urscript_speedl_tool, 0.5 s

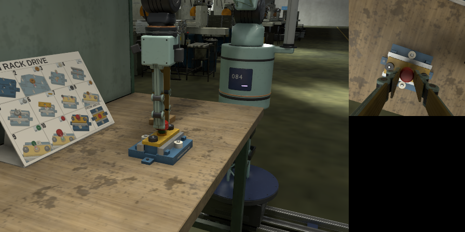R -34 294 925, 0 100 0, 24 0 97, 38. Base. Camera 401, 0 30 96, 100 -1 0

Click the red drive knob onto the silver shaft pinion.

speedl(in_tool([0.001, 0.001, -0.028, 0.00, 0.00, 0.00]), a=5)
rq_move(213)
set_base([0.000, 0.000, 0.000])
